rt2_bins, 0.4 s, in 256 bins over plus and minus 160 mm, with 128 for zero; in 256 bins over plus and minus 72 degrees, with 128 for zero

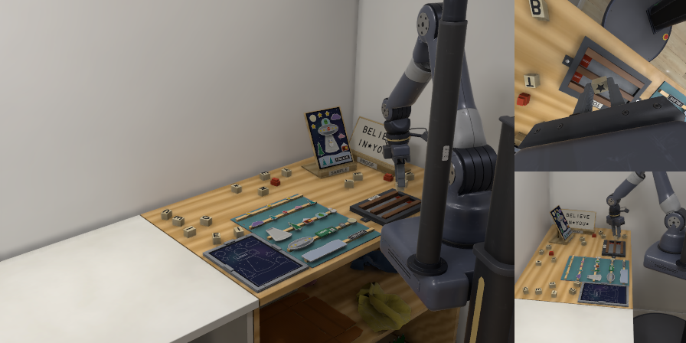R 416 -2 86, -14 -7 -99, -96 26 12, 28. Base. Camera -1140 778 844, 90 -20 -39, -22 -98 -1

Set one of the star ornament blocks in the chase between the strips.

0 92 182 124 138 136 187 209 128 128 128
